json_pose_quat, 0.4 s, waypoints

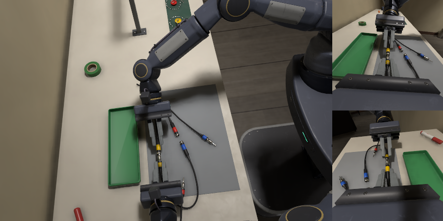R 638 21 46, -1 85 -53, 100 1 -1, 12. L 638 101 44, 0 -92 -38, -100 -1 0, 12. Camera 576 309 795, 3 -46 -89, -99 10 -9
{"right": {"position": [0.638, 0.021, 0.046], "rotation": [0.347, -0.617, -0.620, -0.340], "gripper": 0.012}, "left": {"position": [0.638, 0.101, 0.044], "rotation": [0.392, 0.590, -0.586, 0.393], "gripper": 0.012}}

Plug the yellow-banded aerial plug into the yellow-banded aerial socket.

{"right": {"position": [0.638, 0.027, 0.046], "gripper": 0.000}, "left": {"position": [0.638, 0.087, 0.044], "gripper": 0.000}}
